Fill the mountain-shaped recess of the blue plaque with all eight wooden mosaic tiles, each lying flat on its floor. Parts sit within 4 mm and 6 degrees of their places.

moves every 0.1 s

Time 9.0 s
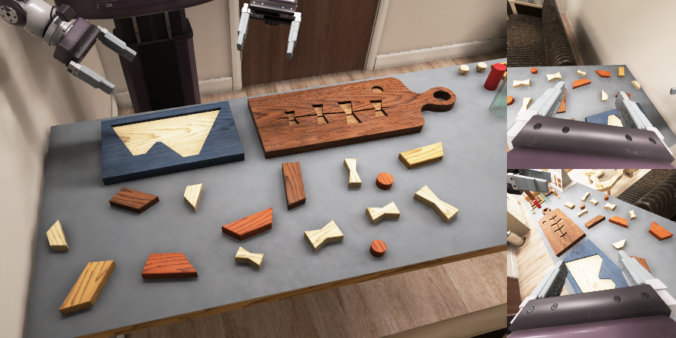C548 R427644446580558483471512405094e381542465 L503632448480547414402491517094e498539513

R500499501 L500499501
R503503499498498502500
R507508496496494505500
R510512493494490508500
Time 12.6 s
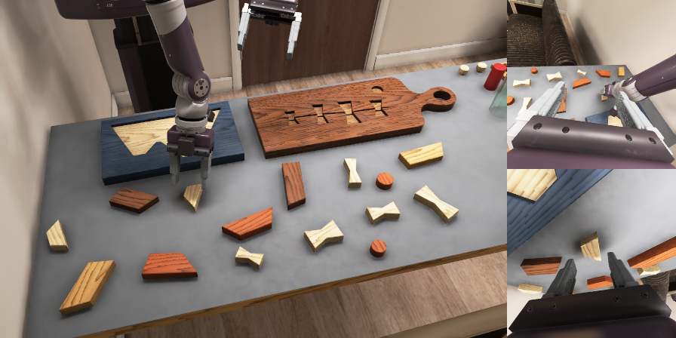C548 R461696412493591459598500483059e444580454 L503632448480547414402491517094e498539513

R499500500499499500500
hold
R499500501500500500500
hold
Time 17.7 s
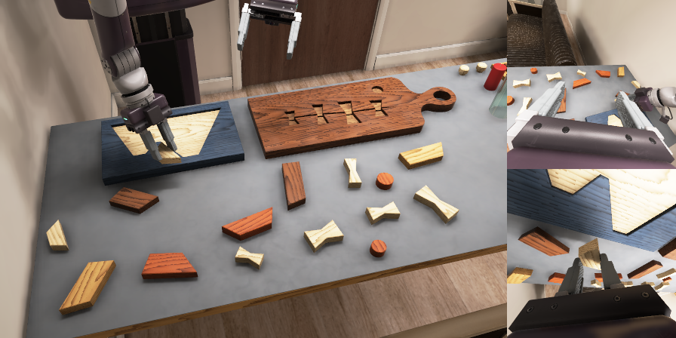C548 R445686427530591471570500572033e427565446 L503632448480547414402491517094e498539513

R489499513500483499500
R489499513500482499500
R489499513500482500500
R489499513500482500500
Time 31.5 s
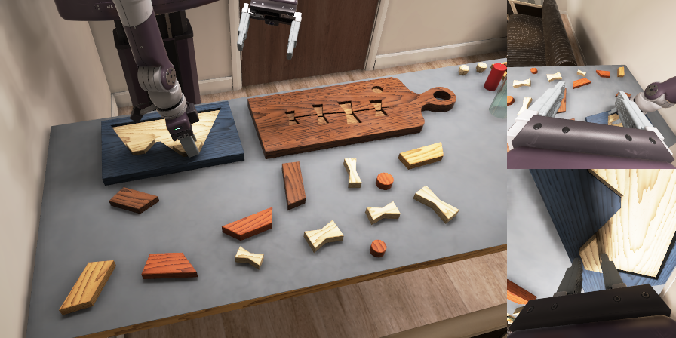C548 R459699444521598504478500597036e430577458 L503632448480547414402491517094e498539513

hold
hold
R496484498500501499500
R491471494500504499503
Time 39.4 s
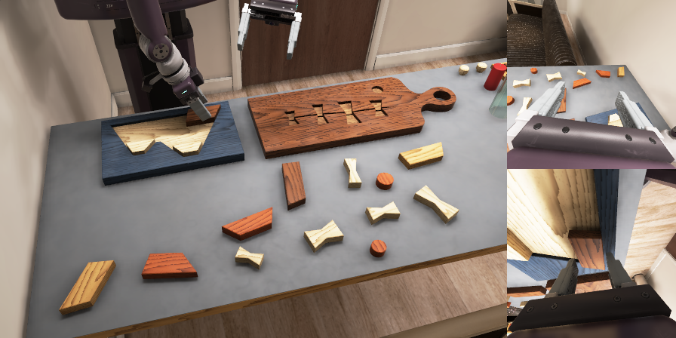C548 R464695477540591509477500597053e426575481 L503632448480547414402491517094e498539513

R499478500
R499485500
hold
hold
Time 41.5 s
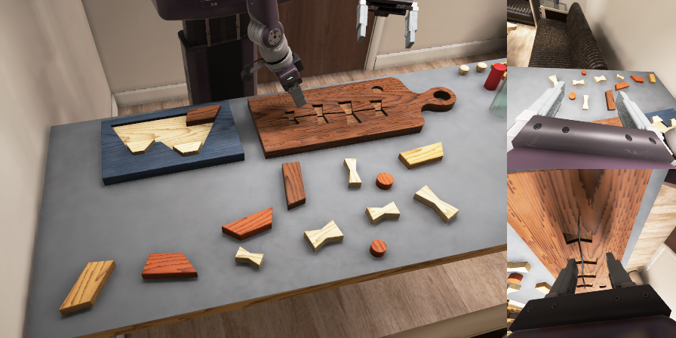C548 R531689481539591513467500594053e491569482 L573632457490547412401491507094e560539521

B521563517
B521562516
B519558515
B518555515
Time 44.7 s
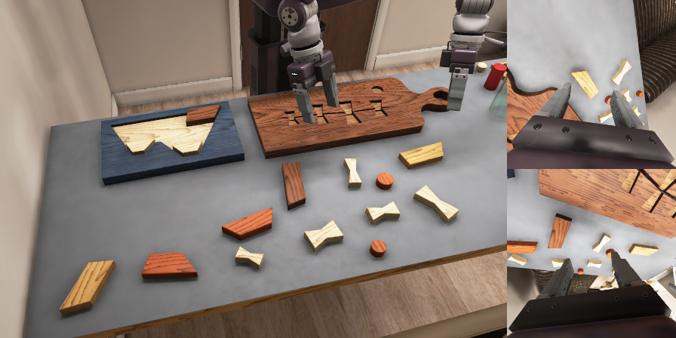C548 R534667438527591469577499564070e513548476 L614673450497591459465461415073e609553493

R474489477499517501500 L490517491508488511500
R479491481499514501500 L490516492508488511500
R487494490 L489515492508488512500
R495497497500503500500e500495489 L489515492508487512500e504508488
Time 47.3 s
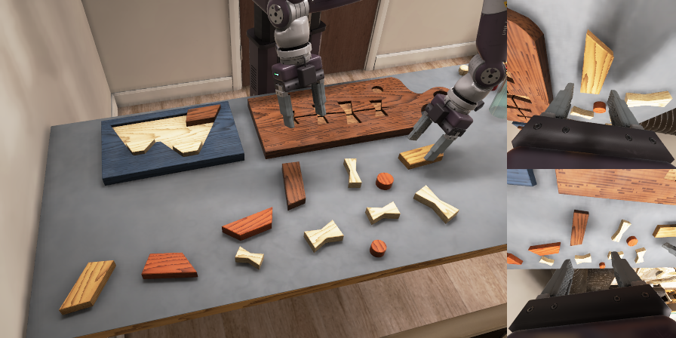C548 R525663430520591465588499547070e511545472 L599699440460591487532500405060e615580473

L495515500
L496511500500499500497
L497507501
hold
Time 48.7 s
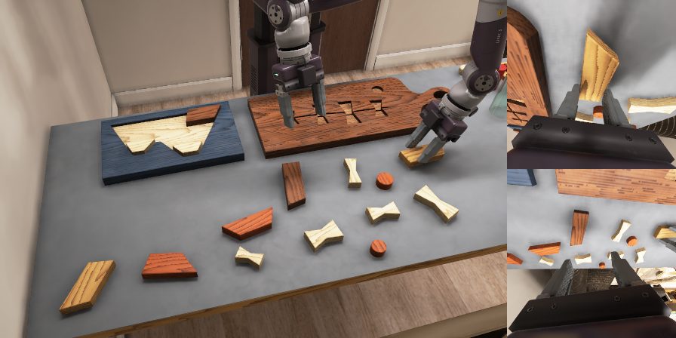C548 R526663430520591465588499547070e511545472 L598701440460591486533500406042e613583473

L499474502
L499469502
L500465501
L500471501
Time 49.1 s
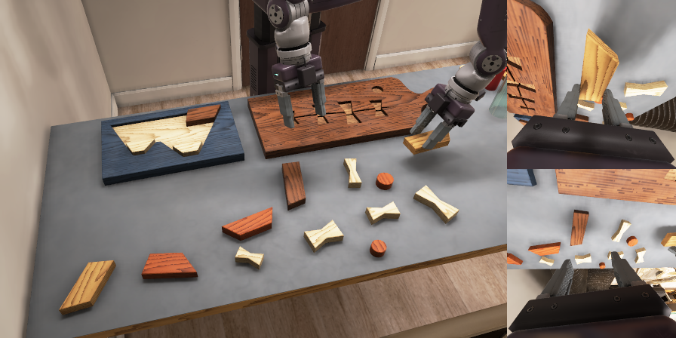C548 R525663430520591465588499547070e511545472 L598688440461591486533500406042e613571475

L500485502
hold
hold
hold
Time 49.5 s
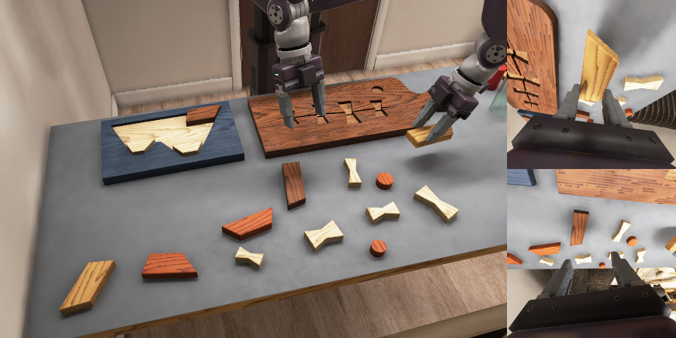C548 R526663430520591465588499547070e511545472 L598684440460591487533501406042e612568475

hold
B499498500
B498491500
B495482500
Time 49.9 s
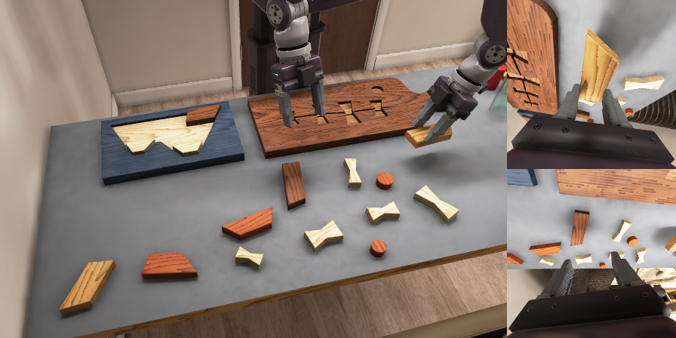C548 R525663430520591465588499547070e509545472 L597684440460591487533501406042e611568475

B492473500
B490464500
L496498500 B488456500
B486450500
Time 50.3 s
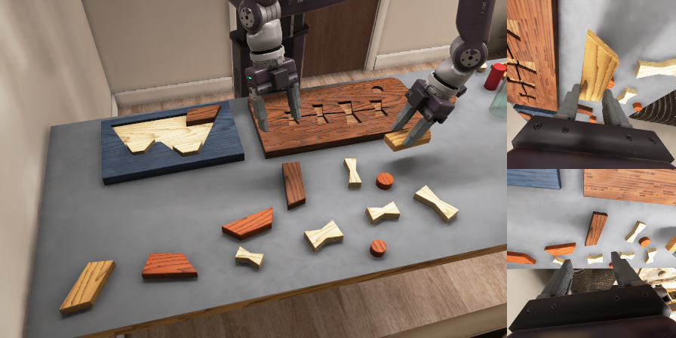C548 R509663426520591465588499547070e494545469 L581684436460591487533501406042e595568471

B484444500
B483439501
B482436501
B482436500
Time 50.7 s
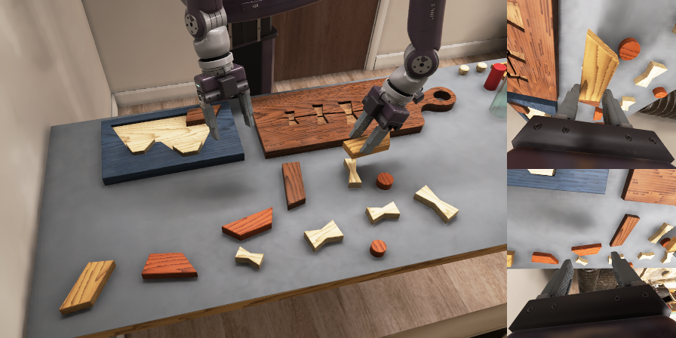C548 R486663421520591465588499547070e467545463 L558684431460591487533501406042e569568466

B482435500
B482435500
B483439500
B484443500
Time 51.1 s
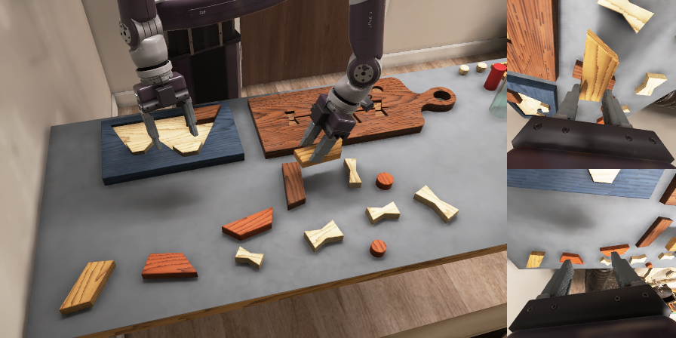C548 R453663413520591465588499547070e439545456 L525684424460591487533501406042e540568459

B486449500
B488457500
B489463500
B492472500
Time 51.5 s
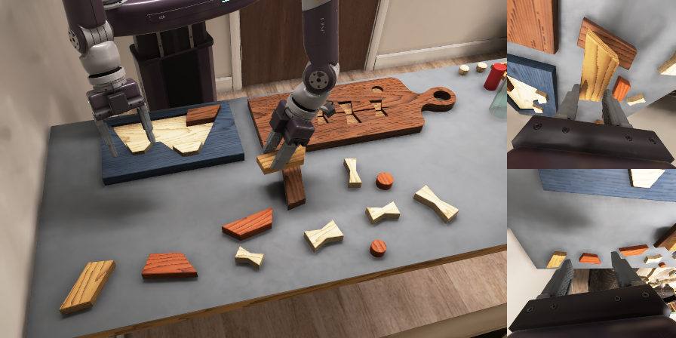C548 R433663409520591465588499547070e419545452 L505684419460591487533501406042e520568455

B495480500
B497490500
hold
hold
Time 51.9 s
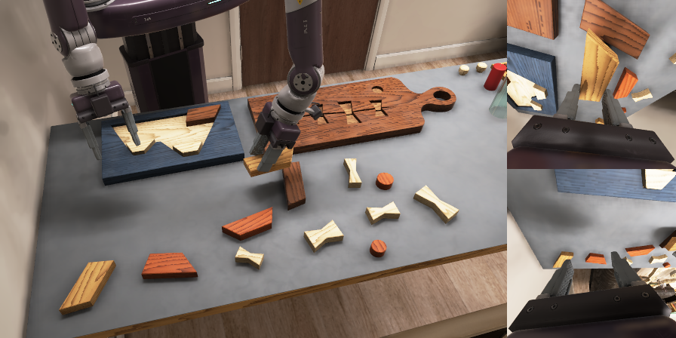C548 R427663408520591465588499547070e413545451 L500684418460591487533501406042e515568454

hold
hold
hold
hold
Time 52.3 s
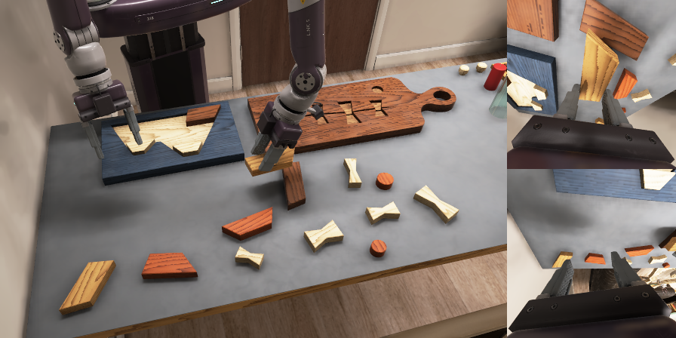C548 R428663408520591465588499547070e413545451 L500684418460591487533501406042e515568454

hold
hold
L499498503
L490491510
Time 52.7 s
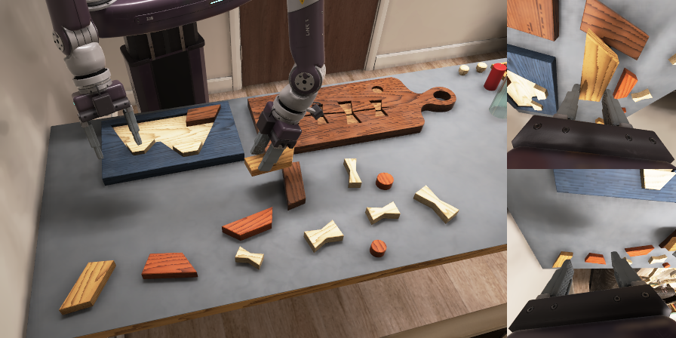C548 R428663408520591465588499547070e413545451 L500684419460591487533501406042e515568454

L479484519500501500500
L469485527500503500500
L461491533
L459496535500503501500
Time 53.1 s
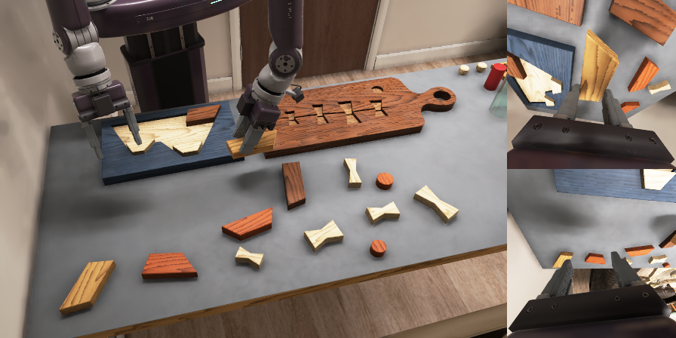C548 R428663408520591465588499547070e413545451 L487679429460591487531500405042e506559455

L459499536500503501500
L460502536500503501500
L460504536500503500500
L460506535500502500500
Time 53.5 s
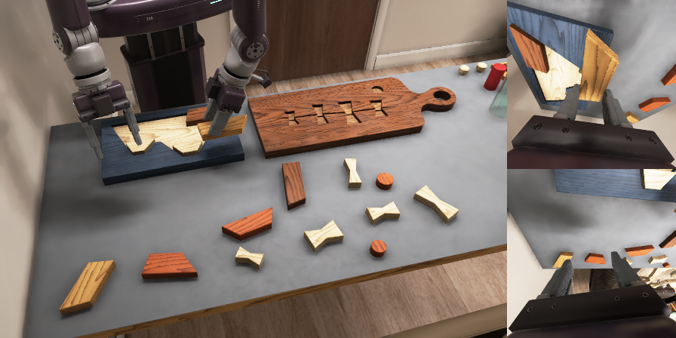C548 R428663408520591465588499547070e413545451 L469680443460591488527499404042e492558456

L461508535501502501500
L463511533500503501500
L466513530
L474516523500502501500
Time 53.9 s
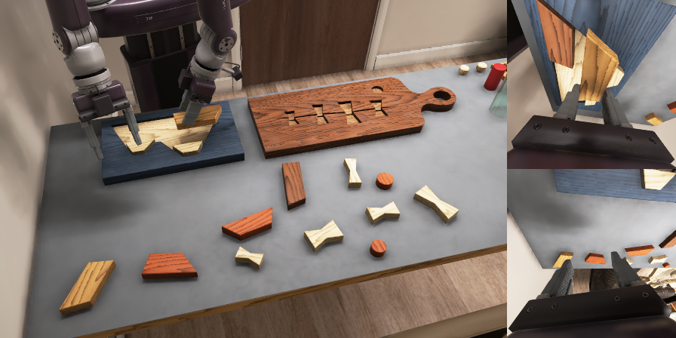C548 R428663408520591465588499547070e413545451 L454684456460591489525500403042e475563459

L483516515
L492511508
hold
hold
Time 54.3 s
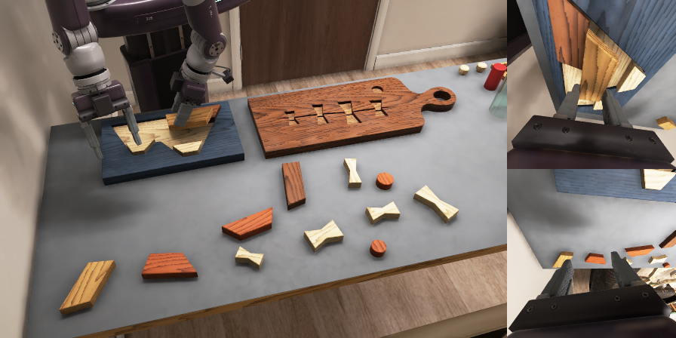C548 R428663408520591465588499547070e413545451 L448690461459591490523500403042e469568459

hold
L500500501
hold
hold
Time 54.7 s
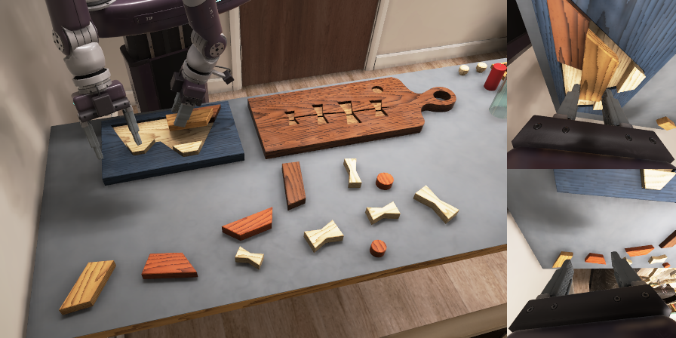C548 R428663408520591465588499547070e413545451 L448690461459590490523500403042e469569459

L500502499500499500500
L500506498500498500500
L500507499
L500506500
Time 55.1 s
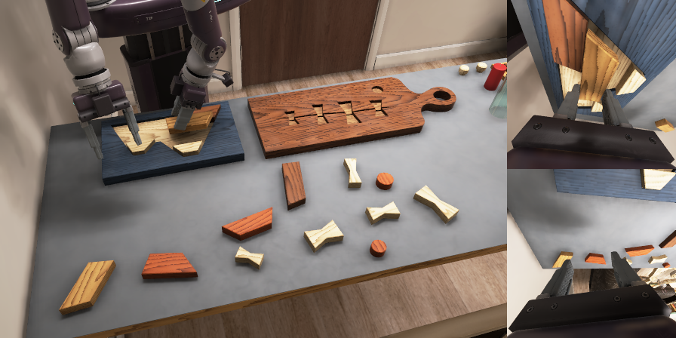C548 R428663408520591465588499547070e413545451 L448692460459591490525500403042e469571459

L500507501
L501508501
L501508501
L501507501
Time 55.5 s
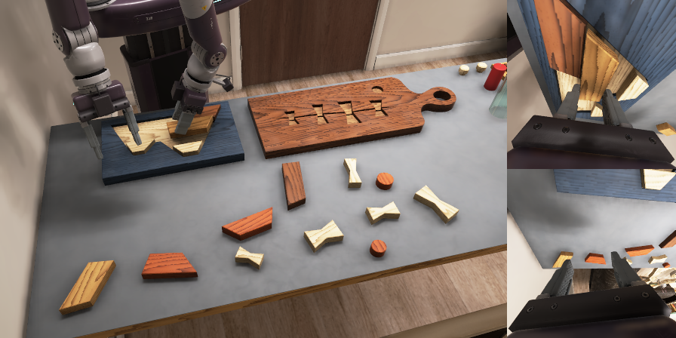C548 R428663408520591465588499547070e413545451 L448696460459591490525500403042e469575458

L502505502
L503503503499499499500
L502501502
L501500502500500500510
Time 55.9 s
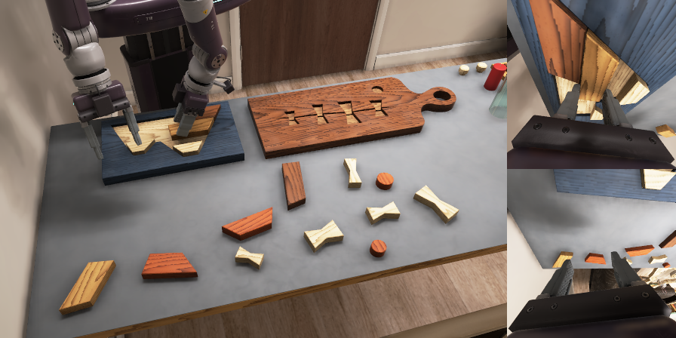C548 R428663408520591465588499547070e413545451 L448698460460591489526499403042e469577458

L501500501500500500507
L501500501500500500500
hold
L500499501
hold
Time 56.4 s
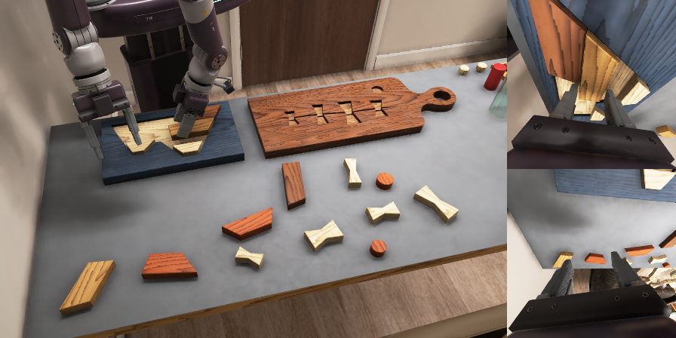C548 R428663408520591465588499547070e413545451 L448698460459591489526500403049e469577458

hold
hold
R505503493500494500500 L504484501500498500500
R510508484499488500500 L509471502500495500500
R512512479499485500500e501514475 L519473503500490500500
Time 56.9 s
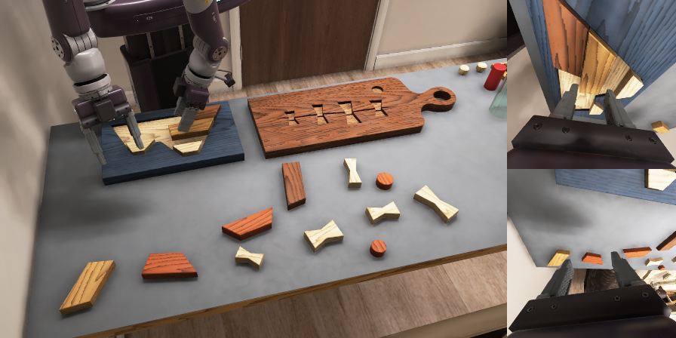C548 R430665404523591466583499555070e414547445 L450692461460591487529500404049e471571459

R513513477499483500500e501517475 L528480503500485500500
R514513476499482500500 L532484503500482500500
R514513476499482499500 L534486504500482500503
R514513476499482499500e500509481 L534488503500482500500e530492497
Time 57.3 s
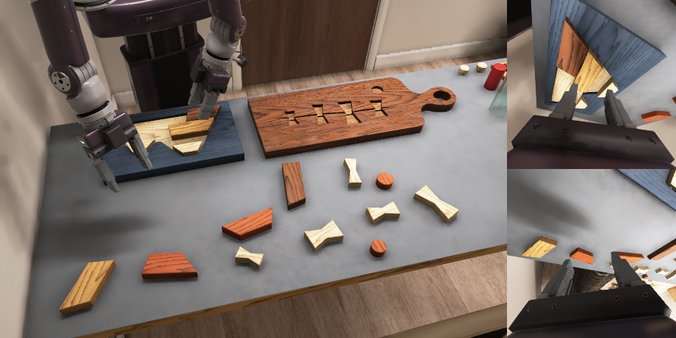C548 R435671395530591472568499573070e415554432 L461685461463591479549500413050e482564459

R514513476499482499500 L533489503500481500504
R514513476499482499500 L533489504500481500500
R514514476499482499500 L534489504500481499503
R515515476499481499500 L534490504500481499500
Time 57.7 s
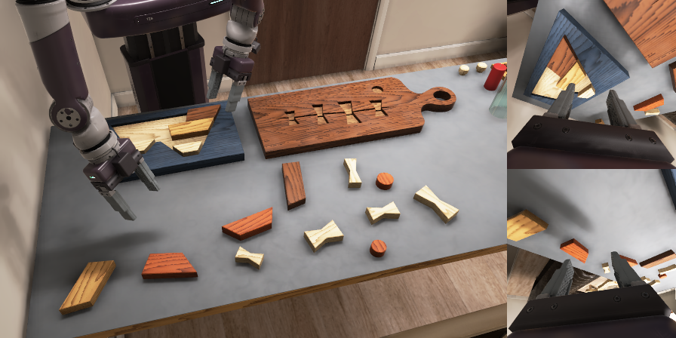C548 R441678384538591482545499589070e416563421 L476680463470591470571500430060e496561460

R515515476498481499500 L534491505500481500504
R514515476498482500500 L534491505500481500500
R515515476499483500500 L534491504501482499500
R516518476499483499500 L534491504501482499500
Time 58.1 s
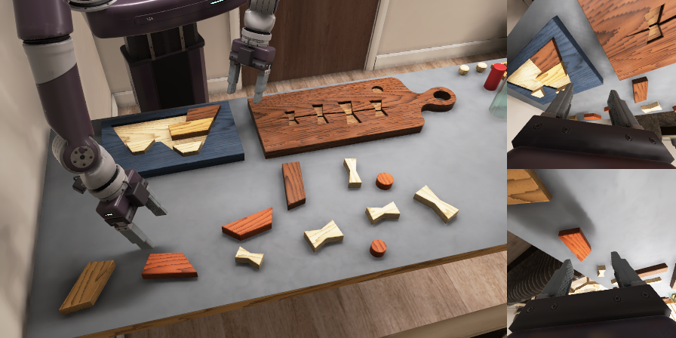C548 R449686372543590494515499599070e419574411 L493675464481591463589500455064e510557465

R516520478499483499500 L534491504500481499505
R515524485499488499500e509535487 L535491505500481499500
R514524493499495499500e509529492 L534491505500481500500
R509516498 L535491504500481500500
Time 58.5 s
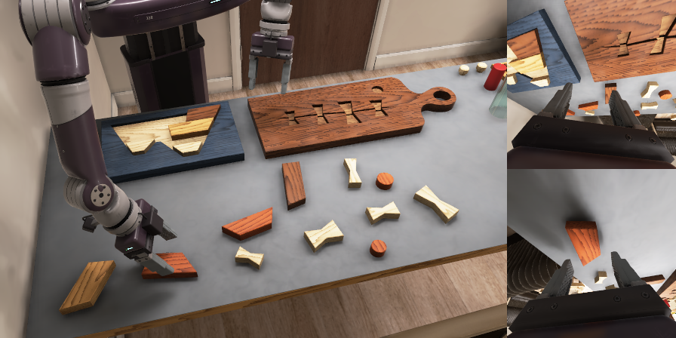C548 R455697366544590502497499600070e422589406 L508672466492591459598501482069e523553472

R504505500498500500500 L534491505501481499500
L534491506501481499500e514486520
L534492505500481499500e513488521
L535492505500481499500
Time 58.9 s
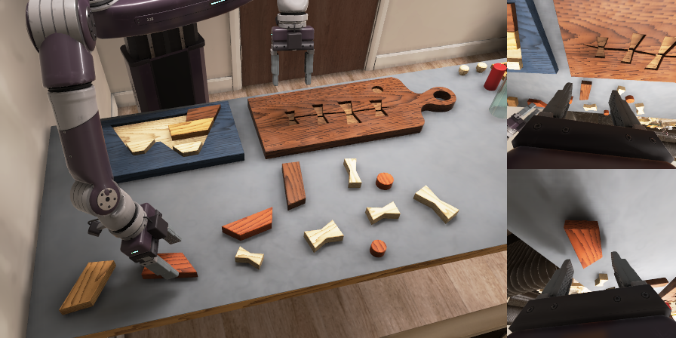C548 R456698366544590501497500600070e423591406 L523668468504591459600500510069e530548481

L535492505500481500500
R500499501 L534492505501481500500
L533492505501482499500
L529492505500484499500
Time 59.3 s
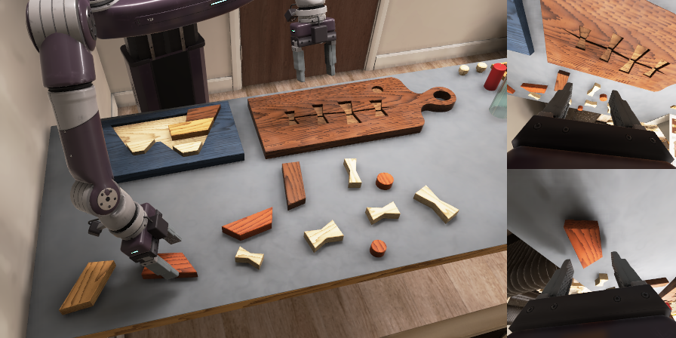C548 R457698365544590501497500600070e423591406 L537665470514591462593501536069e534543488

L524494504500487500500
L513496503500492500500
L504498502
hold
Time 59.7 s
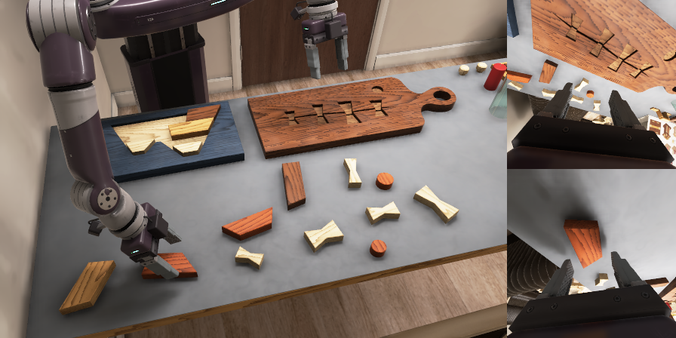C548 R457698365544590501497500600070e423591406 L544663471519591464588501548069e535541491

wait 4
R499499501
hold
hold
hold
R503507500501500500493
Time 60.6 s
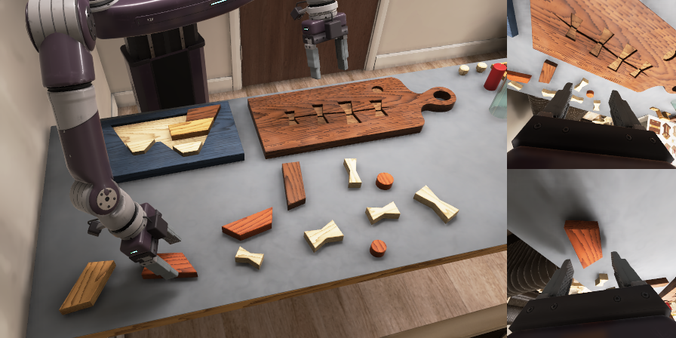C548 R456698365544590501497500600070e423591406 L544663471519591464588501548069e535541491

R506514500501500500490
R504511500
R501504500
hold
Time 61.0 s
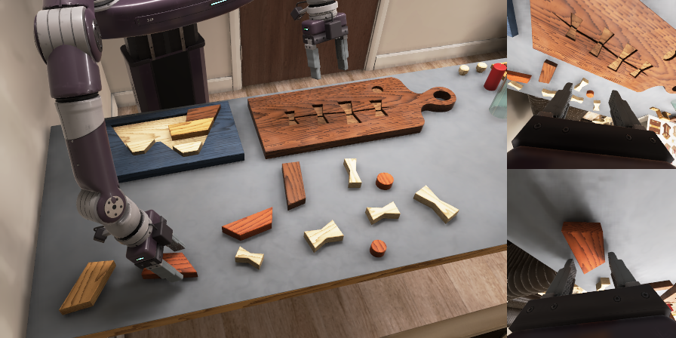C548 R458703365544590502497499600060e424596406 L544663471519591464588501548069e535541491

R500499501
hold
R500499501500500499460
R500499501500500499460
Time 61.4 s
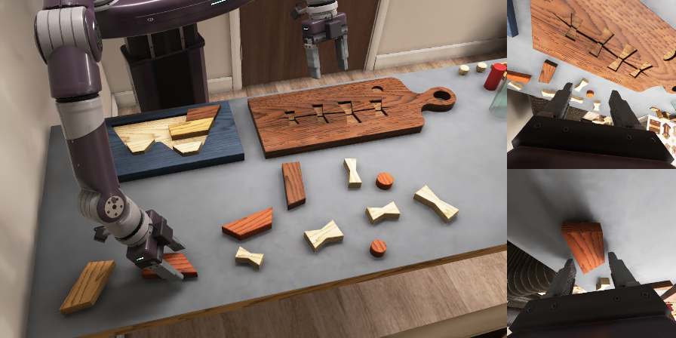C548 R458703365544590502497499600052e424596406 L544663471519591464588501548069e535541491

R499499501500500500460
R499499501500500500490
R500497501499500500490
R500491501499500500490
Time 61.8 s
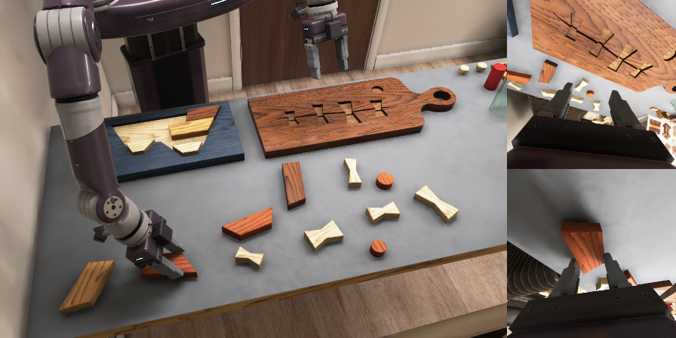C548 R458703365544590502497500600046e424596406 L544663471519591464588501548069e535541491

R500483501
R499477502
R499472502
R500467501
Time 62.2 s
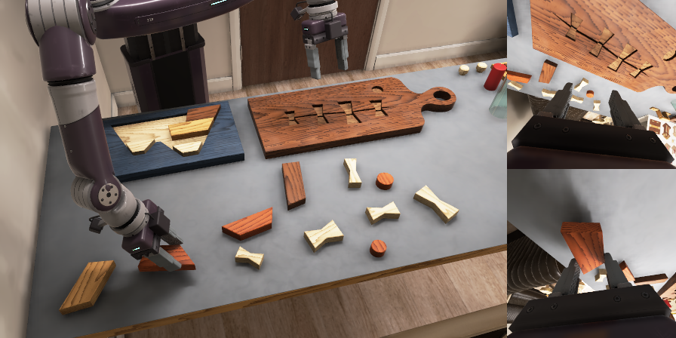C548 R458694365544590501497501600046e424587406 L544663471519591464588501548069e535541491

R500467501
R500478501
hold
hold
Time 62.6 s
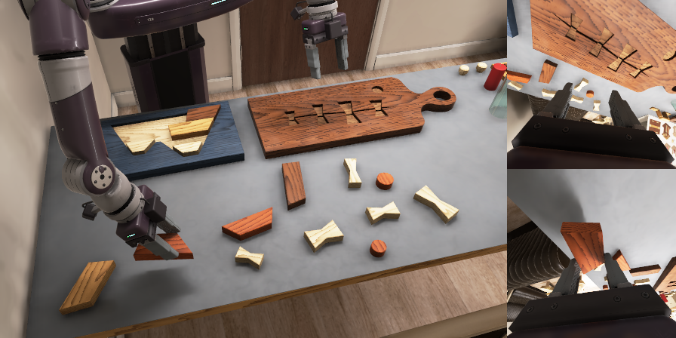C548 R458684365544590501497500600046e423579407 L544663471519591464588501548069e535541491

hold
hold
B501505498
B502513496
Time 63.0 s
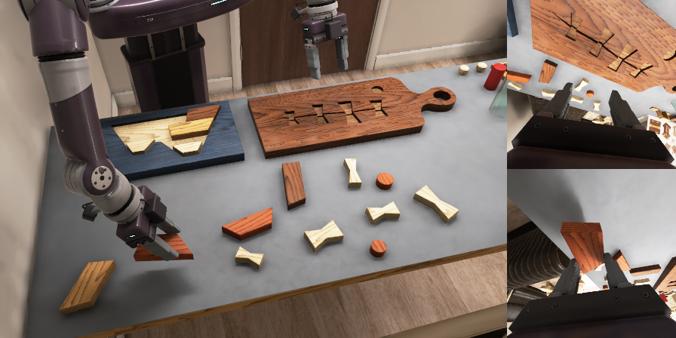C548 R458685365545589501497500600046e424579407 L544663471519591464588500548069e535541491

B503522493
R503498503500500501500 L504501502 B504530490
R503498503 L503501502500500500500 B505538487
B507546484
